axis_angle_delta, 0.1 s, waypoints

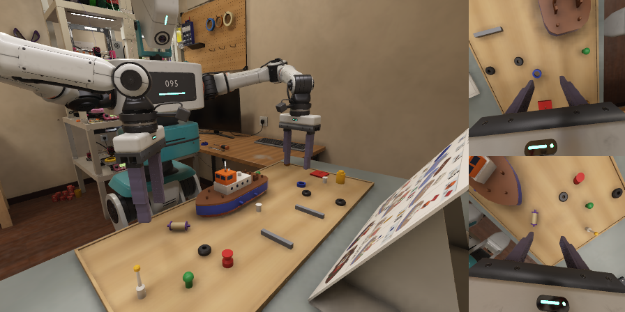R 400 -244 919, 0 0 -100, 64 -77 0, 70. L 480 251 902, 0 -1 -100, -100 10 0, 68. Base. Camera 837 -449 1161, -65 70 -29, 74 67 -3

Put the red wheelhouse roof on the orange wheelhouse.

right position: 0.0 0.1 0.0; rotation: -0.21 0.44 -0.88 0.5
left position: 1.6 5.3 -1.6; rotation: 0.38 -0.19 -0.91 0.6
base: 0.0 0.0 0.0
